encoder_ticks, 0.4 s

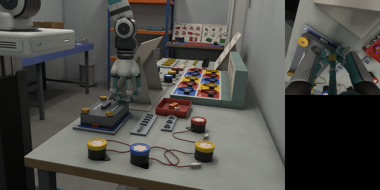R joints -5 31 129 -1 21 26, 455 31 870, 0 0 -100, 93 -36 0, 20, tips 0 -18 145, 16 -7 145, 11 13 145, -10 15 146, -18 -4 145. Torso joints 734. Base. Camera 758 -904 1168, -24 93 -28, 97 26 4
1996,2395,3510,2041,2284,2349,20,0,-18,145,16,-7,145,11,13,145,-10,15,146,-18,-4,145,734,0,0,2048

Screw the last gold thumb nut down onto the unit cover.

1997,2394,3511,2041,2285,2351,21,0,-19,145,17,-7,145,12,13,145,-10,16,146,-19,-4,145,734,0,0,2048
